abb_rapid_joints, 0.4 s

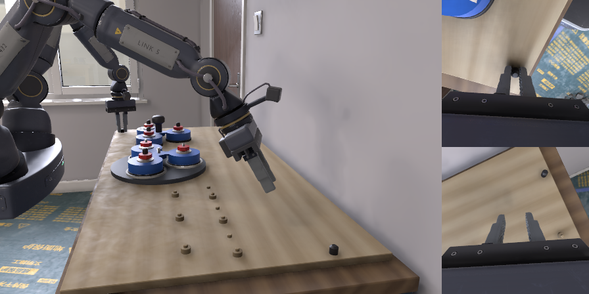R joints 9 43 -17 67 -10 35 4, 661 -439 110, 46 -17 -87, -34 -94 0, 35. L joints 28 19 -12 114 -20 37 -98, 330 433 30, 0 0 -100, -96 -27 0, 14. Torso joints 518. Base. Camera 448 -1061 358, 18 95 -27, 98 -19 0
T_ROB_R: MoveAbsJ [8.6,42.8,-16.8,67.2,-10.3,34.7,3.7], vmax, fine, tool0;
T_ROB_R: g_MoveTo 35.0;
T_ROB_L: MoveAbsJ [27.6,18.7,-11.9,113.5,-19.5,37.3,-98.0], vmax, fine, tool0;
T_ROB_L: g_MoveTo 13.7;
Set_torso [518.1];
Set_base [0.0,0.0,0.0];

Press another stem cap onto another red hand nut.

T_ROB_R: MoveAbsJ [20.1,53.8,-10.1,45.3,-6.4,35.7,-6.0], vmax, fine, tool0;
T_ROB_L: MoveAbsJ [27.6,18.8,-11.9,113.5,-19.5,37.2,-98.0], vmax, fine, tool0;
T_ROB_L: g_MoveTo 0.0;
